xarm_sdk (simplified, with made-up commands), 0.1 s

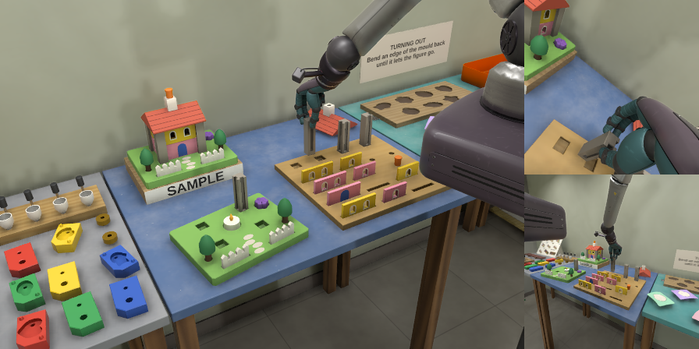R 610 -105 117, 0 0 -100, 97 -24 0, 18, tips 15 30 124, 24 64 125, 6 62 125, -9 40 59, -22 40 54. Base. Camera -181 748 671, 64 -56 -52, -67 -74 -4
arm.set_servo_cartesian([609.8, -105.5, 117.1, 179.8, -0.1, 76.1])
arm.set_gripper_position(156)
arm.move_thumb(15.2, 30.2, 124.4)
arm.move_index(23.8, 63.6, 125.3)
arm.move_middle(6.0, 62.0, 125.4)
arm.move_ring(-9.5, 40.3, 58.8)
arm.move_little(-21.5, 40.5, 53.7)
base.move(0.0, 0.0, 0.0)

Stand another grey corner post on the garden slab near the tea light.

arm.set_servo_cartesian([636.4, -44.3, 127.3, 179.9, -0.1, 77.1])
arm.set_gripper_position(27)
arm.move_thumb(15.9, 37.3, 122.9)
arm.move_index(22.8, 60.5, 124.5)
arm.move_middle(5.7, 58.2, 124.3)
arm.move_ring(-10.5, 41.3, 57.8)
arm.move_little(-21.5, 41.5, 51.7)
base.move(0.0, -0.1, 0.0)
